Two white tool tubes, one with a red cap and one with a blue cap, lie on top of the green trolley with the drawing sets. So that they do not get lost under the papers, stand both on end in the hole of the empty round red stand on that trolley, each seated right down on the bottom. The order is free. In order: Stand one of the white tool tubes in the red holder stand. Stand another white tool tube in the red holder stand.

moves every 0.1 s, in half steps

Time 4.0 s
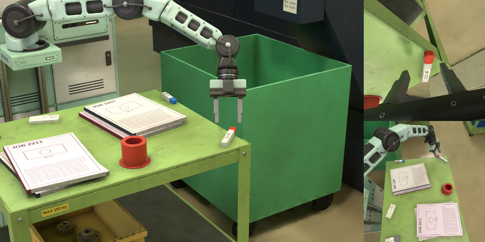C523 R530684676498587450600500496058e456600731

R498546482
R497532488
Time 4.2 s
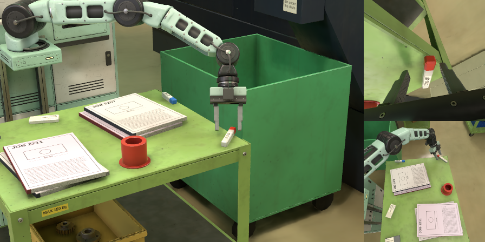C523 R530689674498587450600500496058e456605730

hold
hold
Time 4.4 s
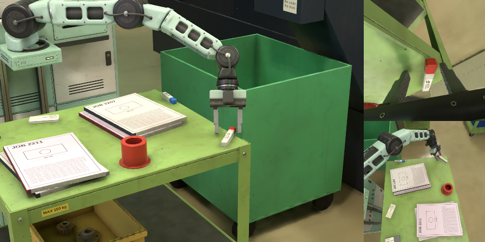C523 R530690674498587450600500496058e456607729

R498498502
hold
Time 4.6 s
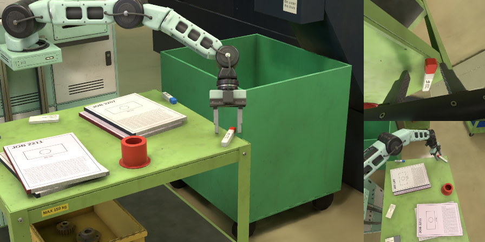C523 R530690674498586450600500497058e456607729

hold
hold
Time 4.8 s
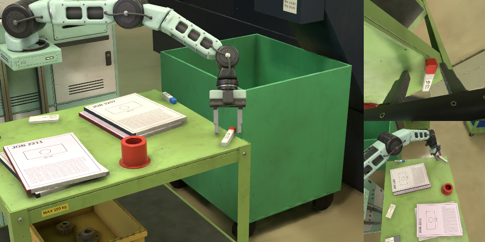C523 R530690674498586450600500497058e456607729

R500498500500500500460
R500498500500500500460
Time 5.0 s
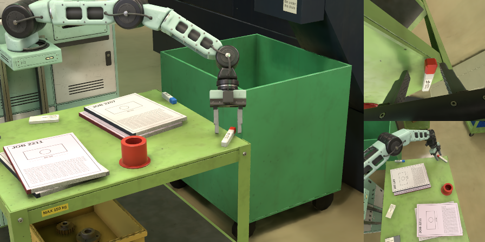C523 R530690674498586450600500497058e456607729

R498498502500500500460
hold
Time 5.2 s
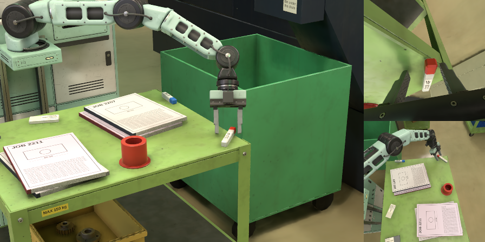C523 R530690674498587450600500497055e456607729

hold
R498498500500500500460
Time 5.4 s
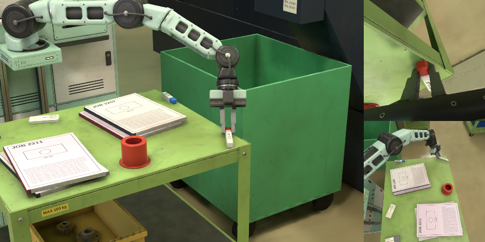C523 R530690674498586450600500497018e456607729

hold
hold
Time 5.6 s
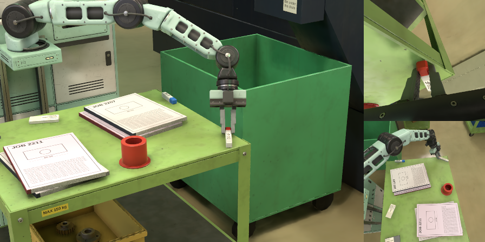C523 R530690674498587450600500497018e456607729

hold
hold
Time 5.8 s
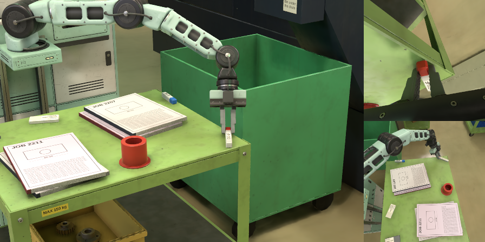C523 R530690674498587450600500497017e456607729

hold
hold
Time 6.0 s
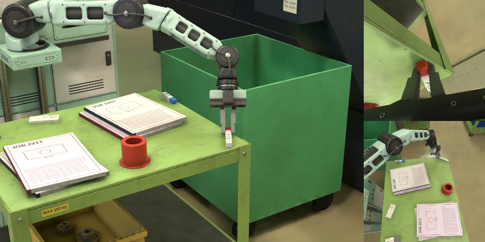C523 R530690674498587450600500497017e456607729

R489472504
R477444509501496504500
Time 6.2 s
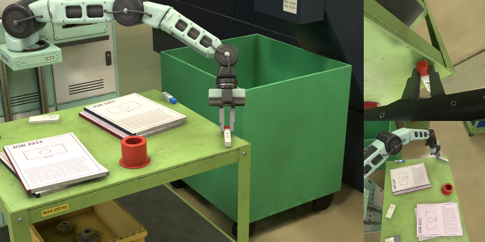C523 R529687674498587450600500497017e456605729

R466408515508480519500
R455396518514462538500
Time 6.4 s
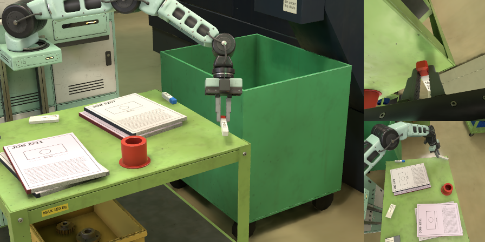C523 R525678676496588453599508506017e455595730

R447390509519450551500
R443400500522446557500
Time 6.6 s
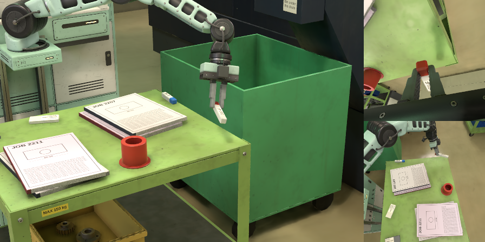C523 R520668676488589457594525525017e452586728

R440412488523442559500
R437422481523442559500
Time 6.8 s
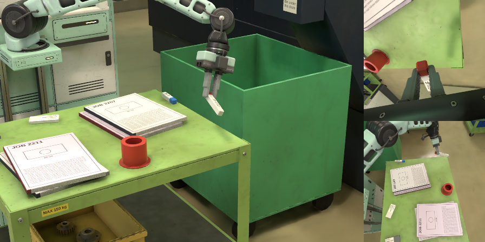C523 R514659675478589460580540545017e450583725

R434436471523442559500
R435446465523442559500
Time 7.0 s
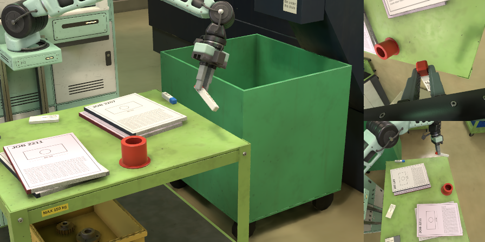C523 R507653672468587462560549563017e448581723

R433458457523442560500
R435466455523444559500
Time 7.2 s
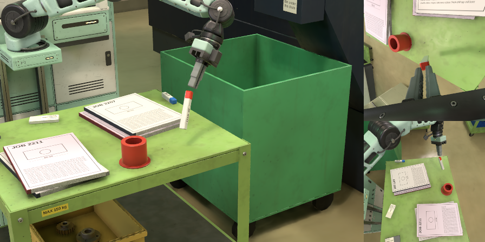C523 R501649667459582461535553577000e448582720

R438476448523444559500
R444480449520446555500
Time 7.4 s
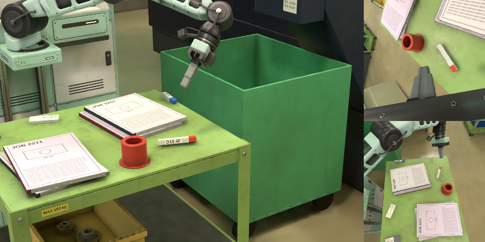C523 R495647661451577459508551586000e447583718

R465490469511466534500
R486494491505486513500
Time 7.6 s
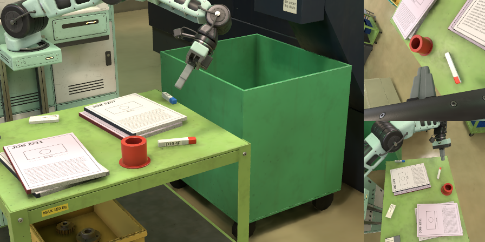C523 R492646659447573456494548587000e447583717

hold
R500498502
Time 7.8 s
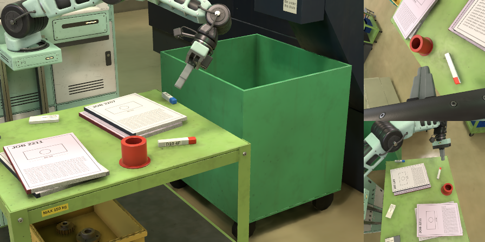C523 R492646659447573456493548588000e447583717

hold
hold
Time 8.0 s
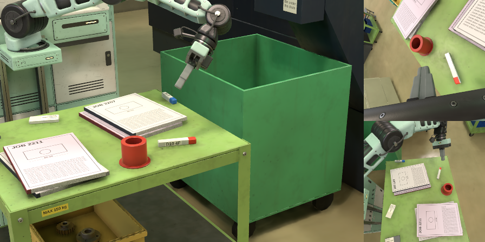C523 R492646659447573456493548587000e447583717

R498504509492512493540
R497510515485528487540
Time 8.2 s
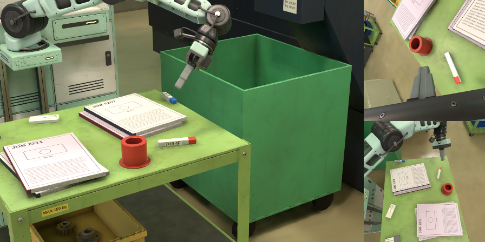C523 R492647659447573456496549587000e447583717

R497518523475546479540
R497522525468558474540
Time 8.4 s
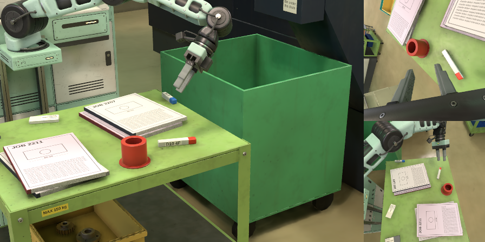C523 R492649661446573458513556582039e448584718

R497524525465564471530
R498524521465566469500
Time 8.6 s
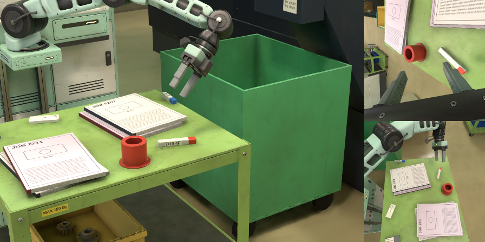C523 R492651663444574462536563569069e449586719

R500522518463566469500
R502524518462568467500
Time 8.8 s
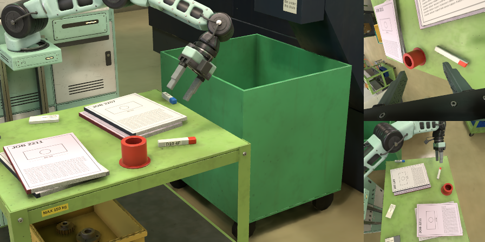C523 R492654665444575465556565550069e449588719

R504522518462568467500
R503522514462570467500
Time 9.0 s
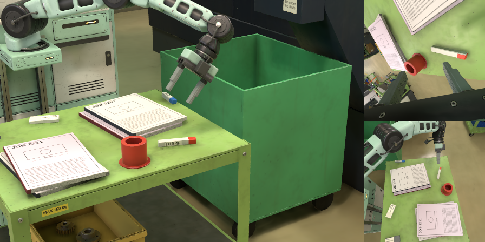C523 R492657667445578469576562520069e450588719

R507524513463568469500
R508524510463568469500
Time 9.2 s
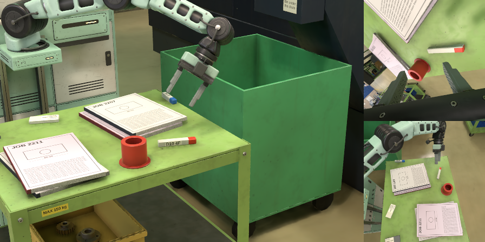C523 R493660668447580472584554493069e450590720

R512526510463566469500
R511526506463566469500
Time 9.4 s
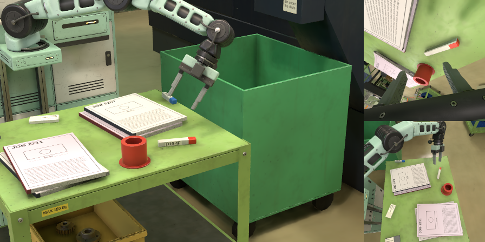C523 R494662668448581473585545473069e451591720

R515528505462568467500
R516530501462568467500
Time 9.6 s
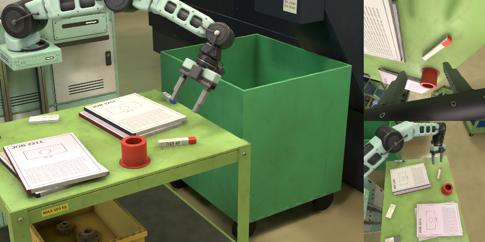C523 R496665669452584474577526442069e451592721

R518532498465564469500
R520536496467560470500
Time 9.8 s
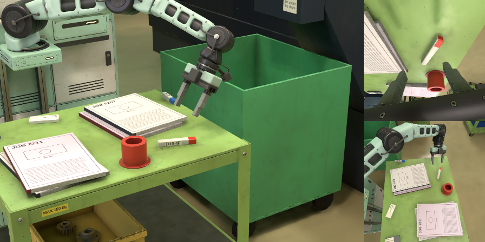C523 R498669668455586474564511424069e452594721

R521538491477542480500
R518538490488522490500
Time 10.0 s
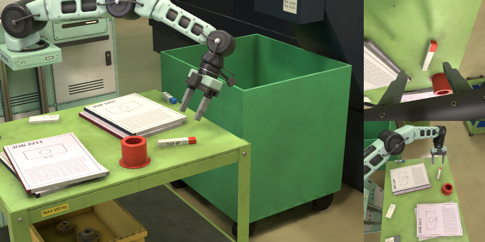C523 R500673667457587474554501416069e452597721

R510526492
hold
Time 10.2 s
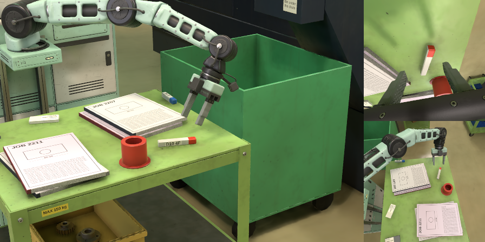C523 R501676666457587474553500415069e453603720

hold
hold
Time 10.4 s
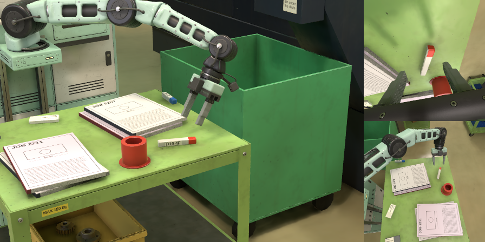C523 R501676666457587474553500415069e453603719

hold
R491520496
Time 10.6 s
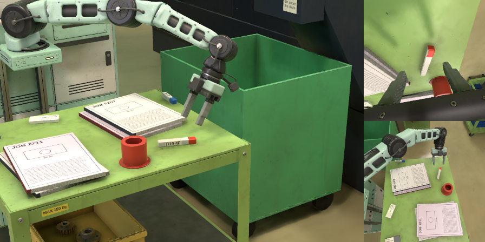C523 R501676666458587474553500415069e453603719

R481542490
R477556487
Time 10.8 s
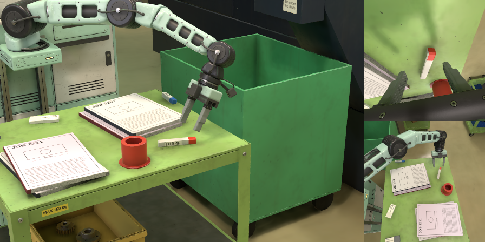C523 R499681665457587474553500415069e453604719

R479554488
R484546491
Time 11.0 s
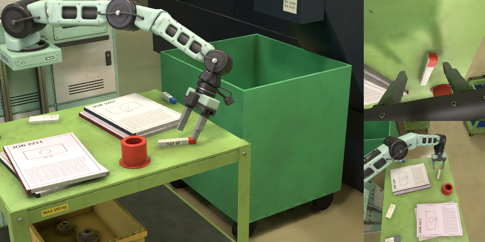C523 R497687664457587474553500415069e453606718

R489530496
R494514499
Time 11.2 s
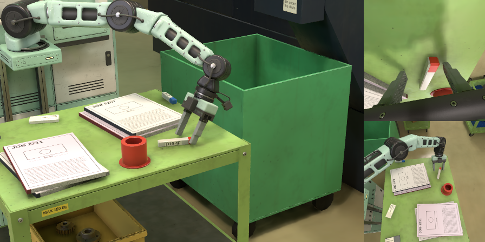C523 R496690663457587474553500415069e453607718

hold
hold
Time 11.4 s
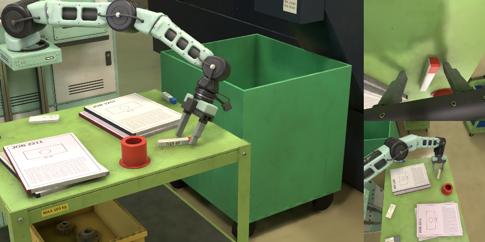C523 R496690663457587474553500415069e453607718

hold
hold
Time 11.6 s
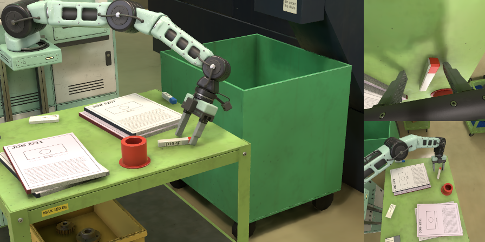C523 R496690663457587474553500415069e453607718

hold
R499498504
